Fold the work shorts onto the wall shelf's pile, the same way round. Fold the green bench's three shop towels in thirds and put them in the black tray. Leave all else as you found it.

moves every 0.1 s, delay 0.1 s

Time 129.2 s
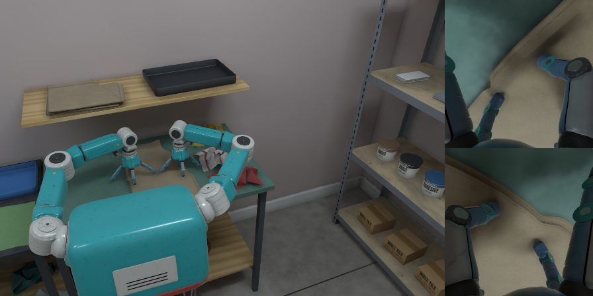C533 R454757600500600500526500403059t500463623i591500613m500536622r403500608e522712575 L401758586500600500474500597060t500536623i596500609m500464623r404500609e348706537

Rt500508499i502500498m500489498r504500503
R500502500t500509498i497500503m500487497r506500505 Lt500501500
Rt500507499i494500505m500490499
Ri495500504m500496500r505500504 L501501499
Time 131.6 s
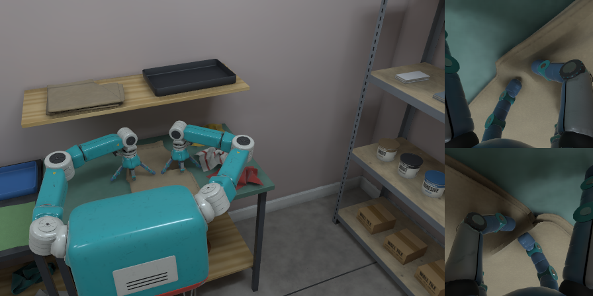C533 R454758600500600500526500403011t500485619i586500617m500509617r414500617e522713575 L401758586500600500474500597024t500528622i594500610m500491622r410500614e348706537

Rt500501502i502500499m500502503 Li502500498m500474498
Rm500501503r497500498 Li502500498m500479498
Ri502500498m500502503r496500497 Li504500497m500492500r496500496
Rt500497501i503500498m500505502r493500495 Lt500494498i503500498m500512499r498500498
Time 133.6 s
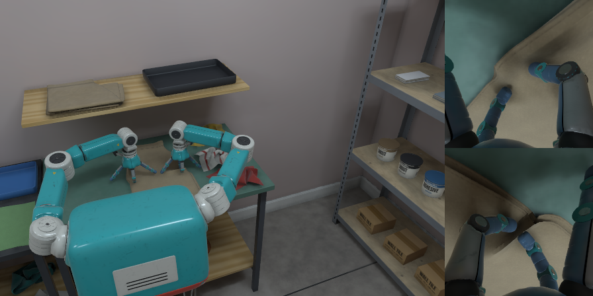C533 R454758600500600501526501403008t500487619i586500617m500508617r412500615e522713575 L401758586500600500474500597034t500525622i597500608m500478622r404500609e348706537

Rt500494503i508500494m500509505r495500496 Lt500485494i496500503m500519491r503500503
Rt500492503i508500494m500511504r491500494 Lt500480490i494500505m500527485r506500505
Rt500491504i508500494m500510504r493500495 Lt500485493m500521488r506500505
R501500499t500491503i506500495m500510503r495500496 Lt500494499i495500504m500508497r506500505
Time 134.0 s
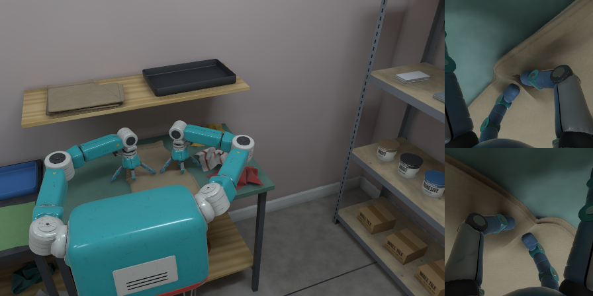C533 R453757600500600501526501403018t500484621i591500613m500515621r407500611e522713575 L401759586500600500474500597000t500509616i592500612m500496614r407500612e348706537

Rt500496502m500505502 Lt500500502i495500504m500500502r505500504
Rt500503499i501500499m500497499r499500500 Lt500500502i494500504m500500502r505500504
Rt500509497i498500502m500488495r504500503 Lt500500502i494500504m500499503
Rt500515493i495500504m500480489r505500504 Lm500498504r503500502
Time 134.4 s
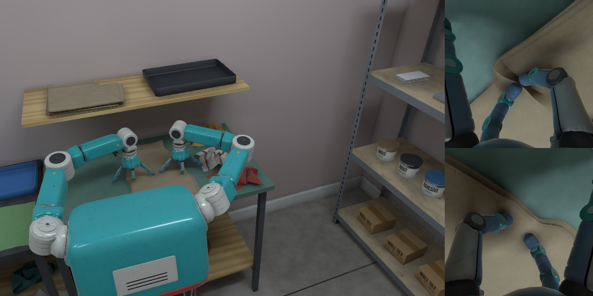C533 R454757600500600501526501403021t500482622i595500610m500517621r404500609e522712575 L401759586500600500474500597001t500510619i586500616m500496616r413500616e348706537

Rt500515492i494500505m500479487r507500506 Lt500499501i497500502r501500501
Rt500512494i494500505m500483490r504500503 Lt500500501i502500499m500496503r498500498
Ri495500504m500487493r503500502 Lt500504502i508500494m500493503r492500494
Rt500509496i495500503 Lt500507503i509500494m500490504
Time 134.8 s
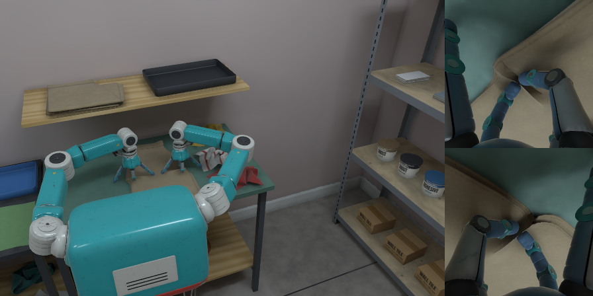C533 R454758600500600500526500403002t500491619i589500615m500507617r413500616e522713575 L401758586500600500474500597003t500509620i585500618m500493620r414500617e348706537

Rt500508496m500489494r503500502 Lt500508503m500490503
Rt500506498i498500501m500493497r504500502 Lt500507503i505500496m500491503
Rt500505498i495500503m500494498r504500502 Lt500503501i507500494m500497501r495500496
Ri494500503m500494498 Lt500497499i505500496m500505498r497500497
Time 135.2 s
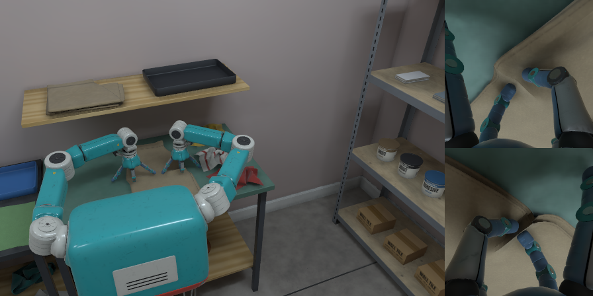C533 R454757600500600501526501403003t500490620i585500617m500507618r417500618e522713575 L401758586500600500474500597016t500515622i591500613m500485622r407500612e348706537

Rt500504498m500495498r504500502 Lt500491496i502500498m500514494r500500499
Rt500503499m500496499r505500502 Lt500486493i497500502m500521489r503500503
Rt500505498i497500501m500495498r504500502 Lt500486492i494500504m500521487r505500504
Rt500511494i499500500m500486492r502500501 Lt500488493i495500504m500517488r505500503
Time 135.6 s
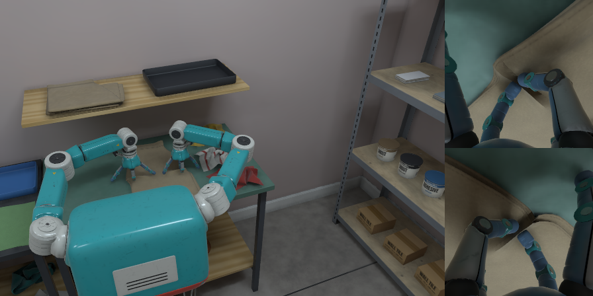C533 R454757600500600501526501403003t500490620i579500620m500507619r421500620e522712575 L401758586500600500474500597000t500507619i592500612m500495618r409500613e348706537

Rt500514491i499500501m500481487r501500501 Li494500504m500517488r504500503
Rt500515491i499500501r502500501 Lt500488492i494500504r505500503
Lt500487492m500518487r506500504
Ri498500501 Li494500503r504500502
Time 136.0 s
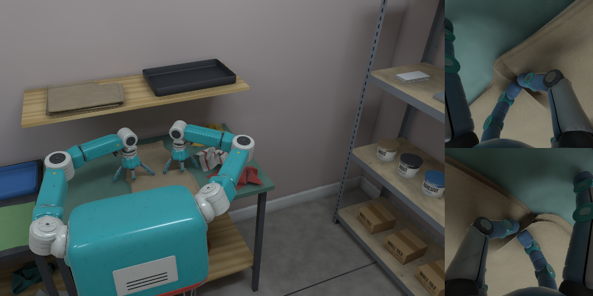C533 R454757600500600501526501403001t500491620i577500621m500506619r422500621e522712575 L401759586500600500474500597000t500507620i585500617m500496619r414500617e348706537

Rr502500501 Li494500503r504500502
Rm500481487 Li494500503
Li495500503r504500502
Ri499500500 Li496500502m500519486r504500502
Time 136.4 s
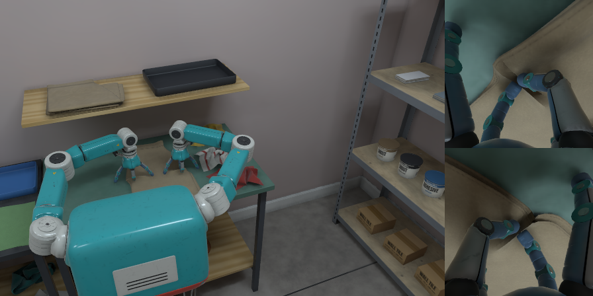C533 R454757600500600501526501403001t500491621i576500622m500506619r423500621e522712575 L401758586500600500474500597000t500507620i578500620m500495619r419500620e348706537

Lr504500502
hold
Lr503500501
hold
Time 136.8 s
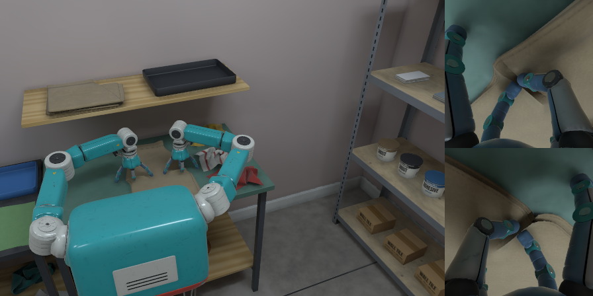C533 R454757600500600501526501403001t500491621i575500622m500506619r423500622e522712575 L401758586500600500474500597000t500507620i576500622m500495619r422500621e348706537

hold
Lt500487491
R500499499 L500497499
R501496498 L501494498
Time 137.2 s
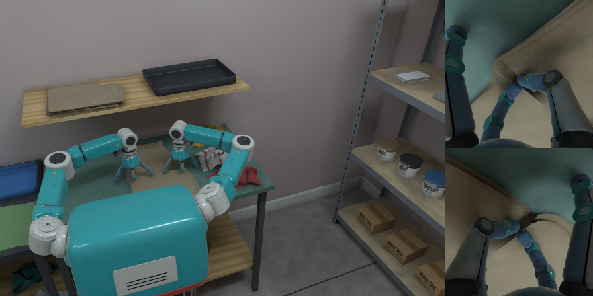C533 R454757600500600501526501403001t500491621i575500622m500506619r423500622e522712575 L401758586500600500474500597000t500507620i576500622m500496619r424500621e348706537

R501491497 L501490497
R501486497t500515490m500481486 L502486496
R501484496 L502483495
R501484496 L501484495
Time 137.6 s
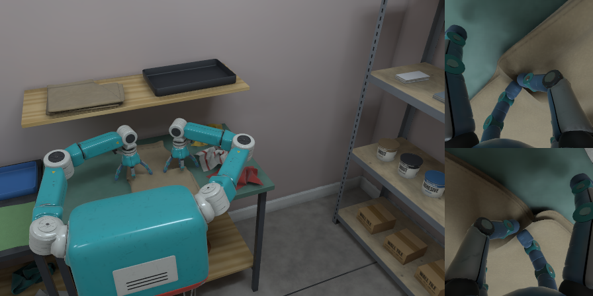C533 R454753599500600500526500403001t500491621i575500622m500506619r424500622e522710575 L402753584500600500474500597000t500507620i576500622m500496619r424500621e348703537

R501484496 L501485496
R501484496e500490499 L501484496
R501485496 L501485495
R501487497 L501488496
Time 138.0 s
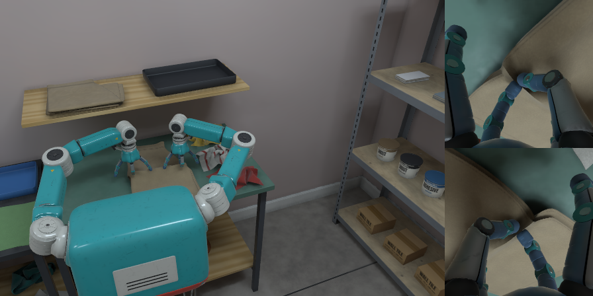C533 R454747597500600500526500403001t500491621i575500622m500506619r424500622e522707574 L402747583500600500474500597000t500507620i576500622m500496619r424500621e347700536

R501491498 L501491498
L501496498
hold
hold
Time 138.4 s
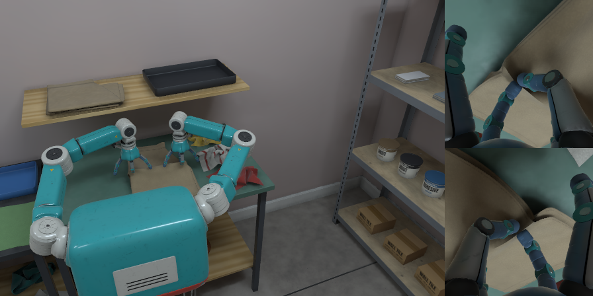C533 R455745597500600500526500403001t500491621i575500622m500506619r424500622e523706574 L402745582500600500474500597000t500507620i576500622m500496619r424500621e348699536

R500498499
hold
R500497498 L501498498
R501495495501499500500 L501496495501500501500
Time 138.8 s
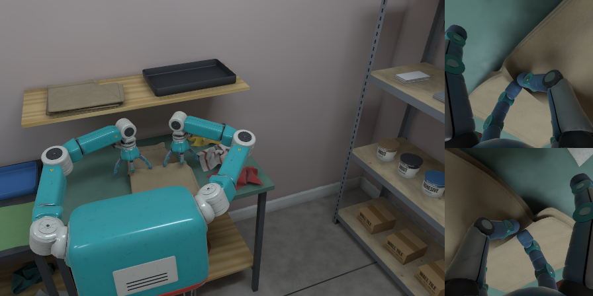C533 R454745597500600500526500403001t500491621i575500622m500506619r424500622e522706574 L402745582500600500474500597000t500507620i576500622m500496619r424500621e348699536

R503492492502499501500 L502492492503500501500
R504489490503499501500 L504489489503499501500
R504486487504499501500 L505486485504499501500
R505483484505499501500 L506484483505499501500
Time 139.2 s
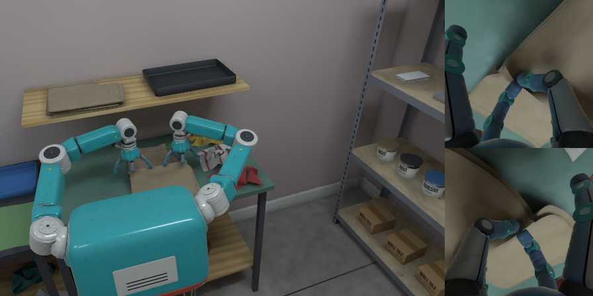C533 R456741594499600504527504404001t500491621i575500622m500506619r424500622e524705573 L403742579499600503473497596000t500507620i576500622m500496619r424500621e346697535

R505480483506499502500 L506481481506499502500
R505478484507499502500 L506478481506498502500
R503476486507498502500 L505476483507498502500
R502473488508498503500 L503474485508499503500
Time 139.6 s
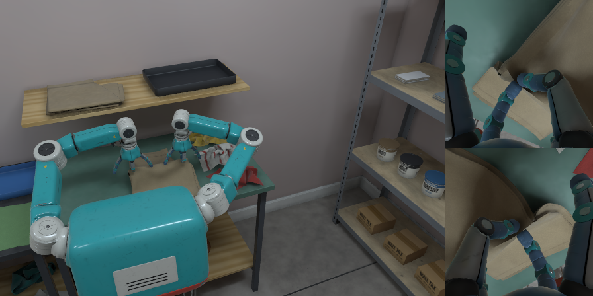C533 R457732587496599515529515405001t500491621i575500622m500506619r424500622e529699569 L406733571496599514471485595000t500507620i576500622m500496619r424500621e344689532

R501472490509499503500 L502473487508499503500
R500471492509499503500m500481486 L502471489509499503500
R500472493509499503500e504485493 L501471490509499503500
R500471493510499503500 L501471490509499503500
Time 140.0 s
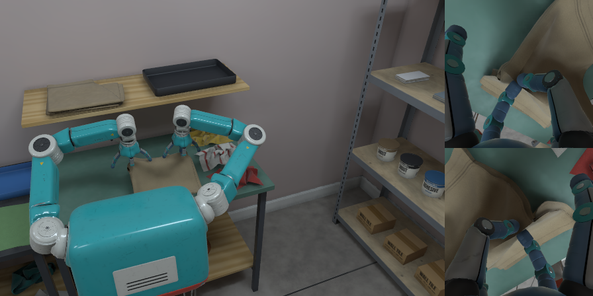C533 R457721584491596526529528408001t500491621i575500622m500506619r424500622e530695567 L406723567492596526471473592000t500506620i576500622m500496619r424500621e344683529

R500471492510499503500 L501471489510499503500
R499472493509499503500 L500472491510499503500
R499471494509498503500 L500471492509499503500
R499471495509498503500e500487494 L499470492509499504500
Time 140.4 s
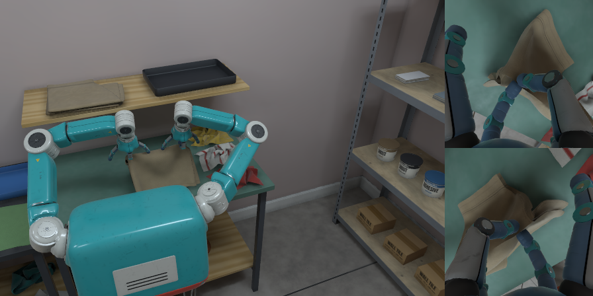C533 R457709582487591540529542414001t500491621i575500622m500505619r424500622e531690565 L406711564487591539471459586000t500506620i576500622m500496619r424500621e345674525

R498471495508499503500e501483491 L498470493509499504500e503475482
R497471496508500503500e500483491 L498471495508499503500e503475480
R497471496508499503500 L497470495508499503500
R497471497508499503500 L497470496508499503500
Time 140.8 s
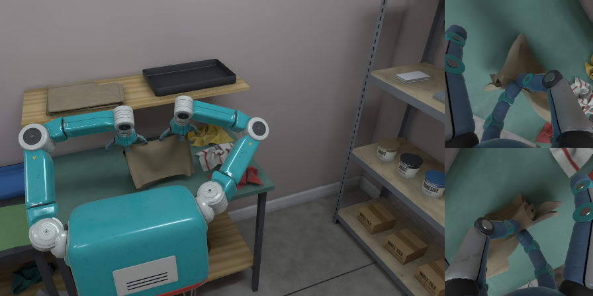C533 R456696580482584552528555421001t500491621i575500622m500505619r424500622e531682561 L405697562481584551472445579000t500506619i576500622m500496619r424500621e346662516

R497472497508499503500e497489495 L497471496508499503500e503481482
R497473497508499503500e500486492 L497473496508499503500e503480480
R498476497507499503500e501487491 L498475495507499502500e502485485
R498480498505500502500 L498479497506499502500
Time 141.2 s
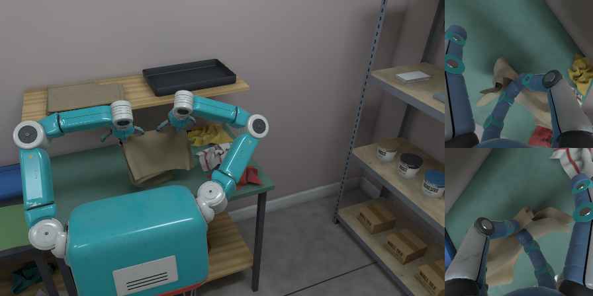C533 R454686579478577560527564428001t500491621i575500622m500505619r424500622e530678559 L404686561478577559473437573000t500506619i576500622m500496619r424500621e347656510

R499485499504500501500 L498484498504500502500
R499488498504500501500 L499488498503500501500
R500491498 L500491498
hold
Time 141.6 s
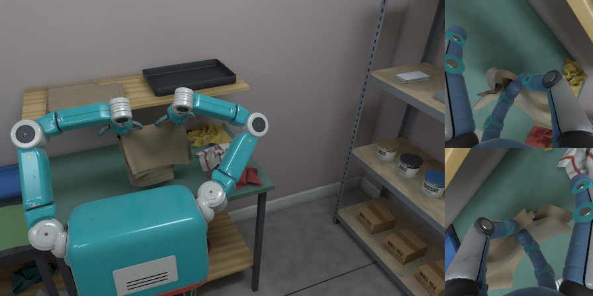C533 R454680579476573564526568432001t500491621i575500622m500505619r424500622e530675558 L403680560476574563474432569000t500506619i576500622m500496619r424500621e348653507

R500498499 L500498499501500500500
hold
hold
hold
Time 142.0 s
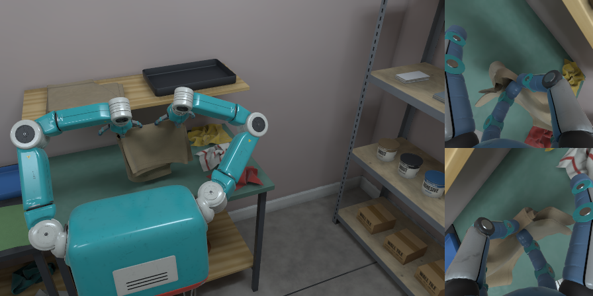C533 R453680579476573564526568432001t500491621i575500622m500505619r424500622e529675558 L403680560476573564474432568000t500506619i576500622m500496619r424500621e348653507

hold
hold
hold
hold
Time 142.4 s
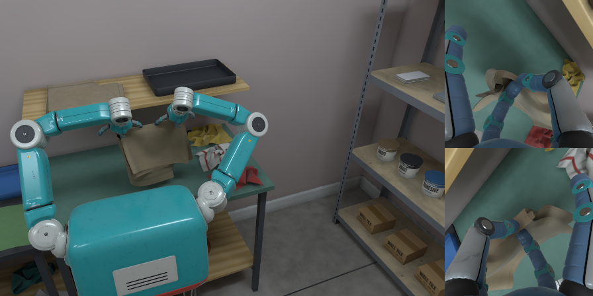C533 R454680579476573564526568432001t500491621i575500622m500505619r424500622e529675558 L403680560476573564474432568000t500506619i576500622m500496619r424500621e348653507

hold
hold
hold
hold
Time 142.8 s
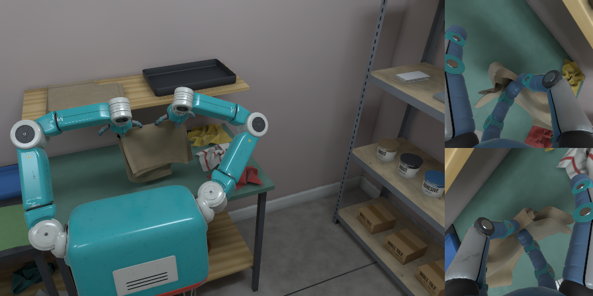C533 R454680579476573564526568432001t500491621i575500622m500505619r424500622e529675558 L403680560476573564474432568000t500506619i576500622m500496619r424500621e348653507

hold
hold
hold
hold
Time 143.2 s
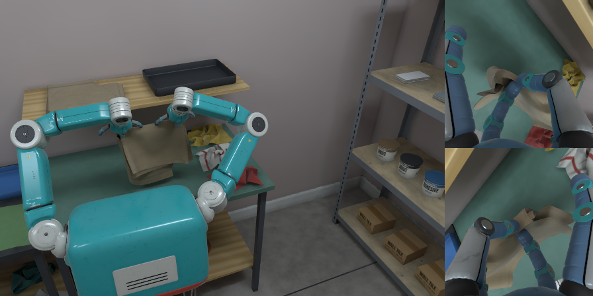C533 R454680579476573564526568431001t500491621i575500622m500505619r424500622e529675558 L403680560476573564474432568000t500506619i576500622m500496619r424500621e347653507

hold
R500498499
R500495499 L501496499
R501492498e499497501 L501492498e501495500
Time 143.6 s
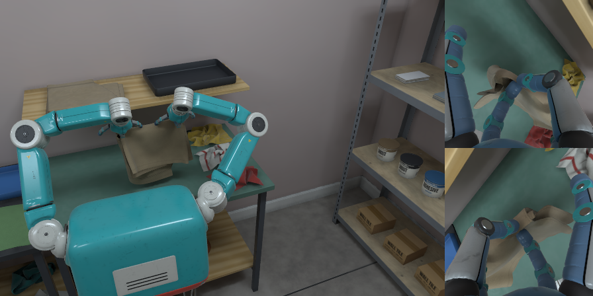C533 R453679579477573564526568431001t500491621i575500622m500505619r424500622e529674558 L403679560476573564474432568000t500506619i576500622m500496619r424500621e348653507

R501489498e499494502 L501488498e501491500
R500486498e499491501 L500486498e501488499
R500483499501500500500e499488501 L500484498e501486499
R500479499e499484500 L500480499e501483499
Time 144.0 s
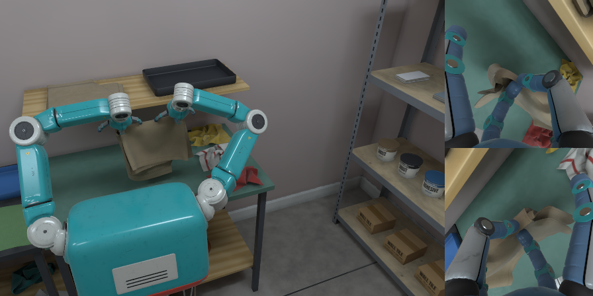C533 R454674579476573564526568432001t500491621i575500622m500505619r424500622e528670558 L403674560476573564474432568000t500506619i576500622m500496619r424500621e348648506

R501477498e499482500 L501477499e502481498
R501474498e498482500 L500474499e502480498
R500473499e497481500 L500473499e502480497
R500476499e499481499 L500476499e502480498
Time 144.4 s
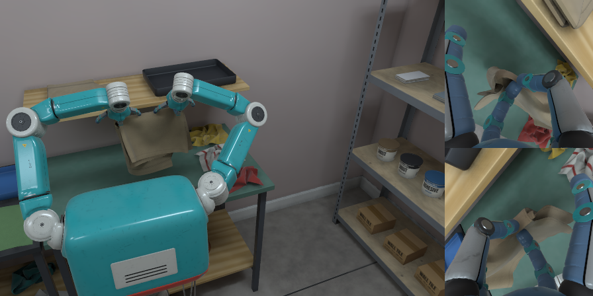C533 R454664579476573564526569432001t500491621i575500622m500505619r424500622e528664558 L403665560476573564474432568000t500506619i576500622m500496619r424500621e348642506

R500478499e500482499 L500478499501500501500e501480498
R500478499e500481499 L500478499e501480498
R500478499e500481499 L500479499500500500500e501480498
R500478499e501482499 L500478499e501480498
